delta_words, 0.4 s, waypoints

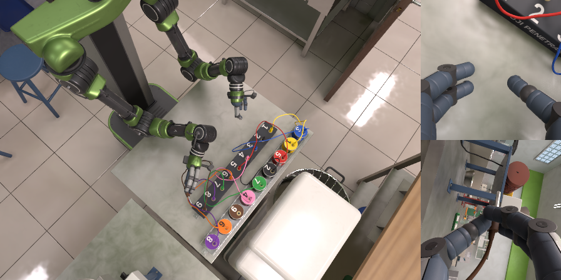R -79 1190 211, -18 -5 -98, 36 -93 -2, 0, tips 0 -8 144, 12 1 144, -12 14 147. L 154 1276 590, 25 94 -25, -27 -18 -95, 36, tips 0 27 145, 12 -26 147, -12 -26 147. Base. Camera 1369, 1 94 33, 100 -1 0

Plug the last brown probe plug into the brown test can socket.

R right 73 up 16 near 27 tipaway 13 ccw 23 tipleft 32 open 1t500507497i500499500m500487495 L right 0 tipaway 0 open 1i500500500m500500500 B500500500
